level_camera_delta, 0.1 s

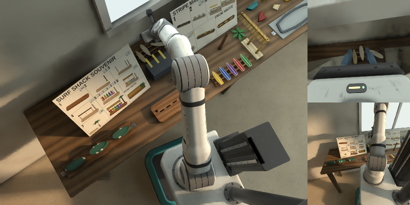R -48 999 668, -39 82 43, 81 8 58, 41. Base. Camera 1184, -1 96 30, 100 1 0

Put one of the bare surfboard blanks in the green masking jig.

R503553501499493492500 B500500500
